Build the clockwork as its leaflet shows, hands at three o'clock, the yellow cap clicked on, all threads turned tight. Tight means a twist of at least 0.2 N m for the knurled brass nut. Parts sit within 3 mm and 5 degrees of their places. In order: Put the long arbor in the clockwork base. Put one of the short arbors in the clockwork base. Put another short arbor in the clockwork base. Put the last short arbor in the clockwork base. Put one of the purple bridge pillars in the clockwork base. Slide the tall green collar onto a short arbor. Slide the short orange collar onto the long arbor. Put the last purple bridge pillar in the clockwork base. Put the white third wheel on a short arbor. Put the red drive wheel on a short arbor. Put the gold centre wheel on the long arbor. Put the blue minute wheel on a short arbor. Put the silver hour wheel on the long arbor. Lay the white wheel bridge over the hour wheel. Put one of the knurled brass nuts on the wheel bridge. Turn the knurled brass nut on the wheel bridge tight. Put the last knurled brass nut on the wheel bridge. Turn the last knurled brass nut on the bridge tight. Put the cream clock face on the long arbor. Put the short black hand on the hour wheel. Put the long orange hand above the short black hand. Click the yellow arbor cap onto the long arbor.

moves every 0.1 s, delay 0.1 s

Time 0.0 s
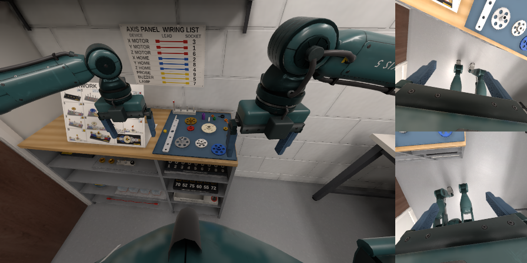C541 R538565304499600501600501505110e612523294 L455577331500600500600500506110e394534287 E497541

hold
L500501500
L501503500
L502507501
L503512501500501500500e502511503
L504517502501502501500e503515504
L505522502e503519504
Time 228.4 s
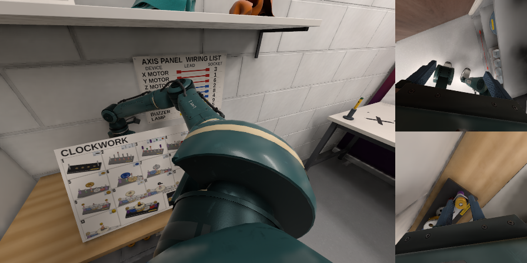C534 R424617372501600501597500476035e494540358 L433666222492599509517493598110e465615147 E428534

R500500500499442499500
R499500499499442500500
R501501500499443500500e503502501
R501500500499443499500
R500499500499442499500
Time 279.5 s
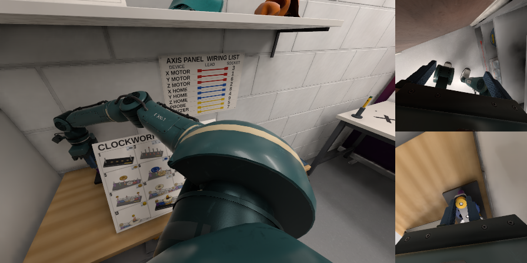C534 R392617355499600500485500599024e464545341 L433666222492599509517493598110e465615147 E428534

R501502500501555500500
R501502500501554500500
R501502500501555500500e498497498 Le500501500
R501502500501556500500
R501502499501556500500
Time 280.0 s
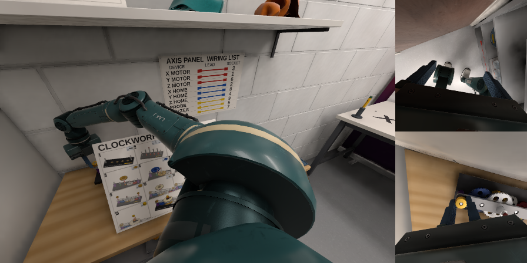C534 R392617355499600500573500568024e464544340 L433666222492599509517493598110e465615147 E428534

R501502499501555500500
R501502499501554499500e496497496 Le499500500
R501502499501555499500
R501502499501555500500
R500502499501555500500
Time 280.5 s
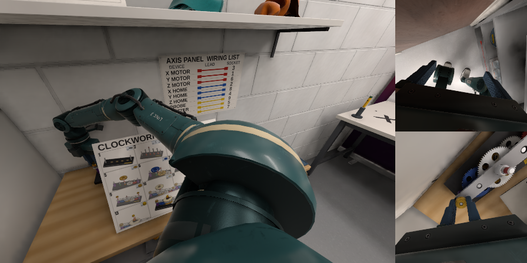C534 R392617356500600501597500477024e463542339 L433666222492599509517493598110e465615147 E428534

R500502499500554500500e497499497
R500502499500555500500
R500502499501551500511
R500502499501533500500
R500502500500513500500
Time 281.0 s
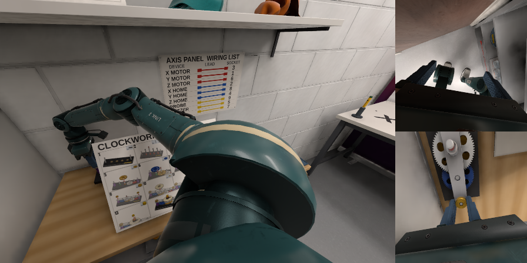C534 R392616355501600500536500407025e462542339 L433666222492599509517493598110e465615147 E428534

hold
R500500500500496500500
R500500500500478500500e499497499
R500500500500458500500
R500499500499447500500
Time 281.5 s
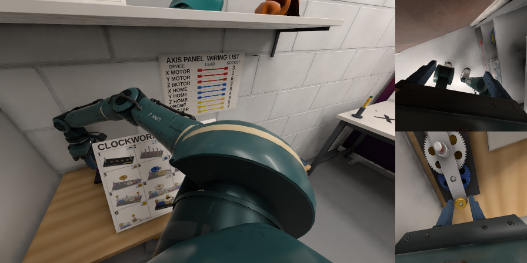C534 R392617355501600500537500407035e462542338 L433666222492599509517493598110e465615147 E428534

R500500500499444500500
R500500501499444499500e501502500
R500500500500444499500
R500500500500445500500
R500501500499444500500
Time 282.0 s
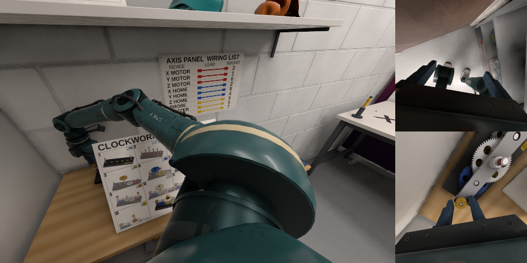C534 R392617355501600501598499479035e463543339 L433666222492599509517493598110e465615147 E428534

R500500500499444499500e501501500
R499500500499444499500
R499500500500444500500
R500501500500444500500e502502503
R500500500499444500500
